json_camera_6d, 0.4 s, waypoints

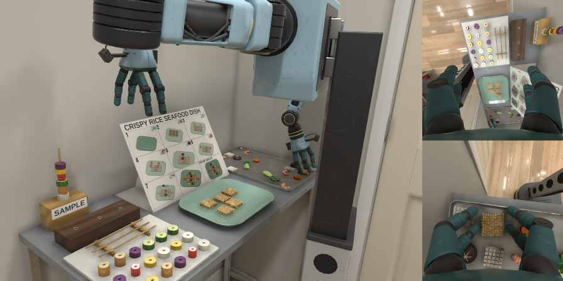R 399 114 1449, 33 94 7, -51 24 -83, 47, tips 19 -32 131, 19 31 131, -19 32 131, -19 -32 131. L -168 -84 810, -4 95 30, -70 -24 67, 112, tips 19 66 131, 19 -66 131, -19 -66 131, -19 66 131. Base. Camera 560, 4 -95 -30
{"right": {"position": [0.399, 0.114, 1.449], "rotation": [0.797, -0.235, -0.556, -0.507, 0.239, -0.828], "gripper": 0.047, "thumb": [0.019, -0.032, 0.131], "index": [0.019, 0.031, 0.131], "middle": [-0.019, 0.032, 0.131], "ring": [-0.019, -0.032, 0.131]}, "left": {"position": [-0.168, -0.084, 0.810], "rotation": [-0.714, 0.181, -0.676, -0.699, -0.241, 0.673], "gripper": 0.112, "thumb": [0.019, 0.066, 0.131], "index": [0.019, -0.066, 0.131], "middle": [-0.019, -0.066, 0.131], "ring": [-0.019, 0.066, 0.131]}, "base": [0.000, 0.000, 0.000]}

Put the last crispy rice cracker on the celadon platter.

{"right": {"position": [0.399, 0.121, 1.450], "rotation": [0.798, -0.234, -0.556, -0.507, 0.239, -0.828], "gripper": 0.032, "thumb": [0.019, -0.025, 0.130], "index": [0.019, 0.021, 0.130], "middle": [-0.019, 0.021, 0.129], "ring": [-0.019, -0.022, 0.129]}, "left": {"position": [-0.168, -0.084, 0.809], "rotation": [-0.714, 0.181, -0.677, -0.699, -0.241, 0.673], "gripper": 0.112, "thumb": [0.019, 0.066, 0.131], "index": [0.019, -0.066, 0.131], "middle": [-0.019, -0.066, 0.131], "ring": [-0.019, 0.066, 0.131]}, "base": [0.000, 0.000, 0.000]}
